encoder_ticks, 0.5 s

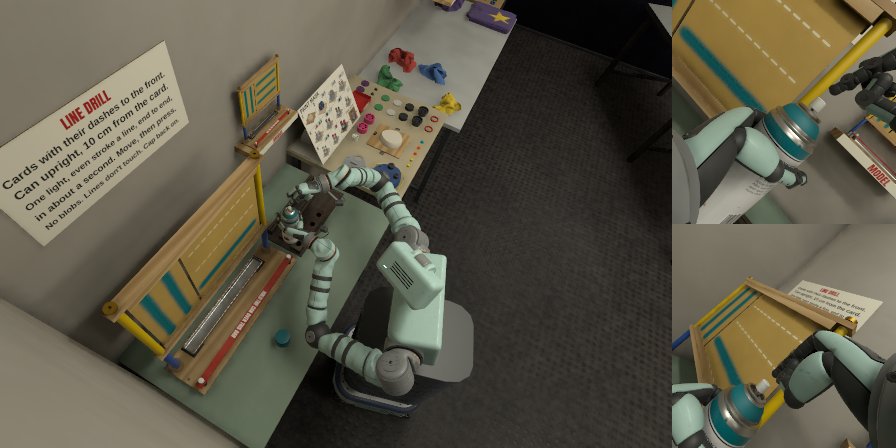R joints 61 74 -5 118 89 -60 41, 549 -202 431, 59 40 -71, 59 39 71, 0, tips 17 37 68, 15 39 104, 5 37 63. L joints 75 -2 -43 92 1 -78 167, 560 -218 340, 47 -88 3, -88 -47 2, 53, tips 9 -5 105, 16 -81 106, 4 -61 105. Torso joints 169. Base. Camera 336 522 1481, 3 -55 -84, -97 -21 10
2743,2892,1989,3394,3062,1362,2519,0,17,37,68,15,39,104,5,37,63,2906,2030,1554,3097,2064,1166,3952,53,9,-5,105,16,-81,106,4,-61,105,169,0,0,2048

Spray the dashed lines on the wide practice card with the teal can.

2747,2894,1988,3396,3063,1360,2524,0,18,37,68,15,41,105,5,37,62,2915,2026,1568,3104,2086,1147,3934,39,13,-32,104,16,-69,108,4,-53,102,170,0,0,2048
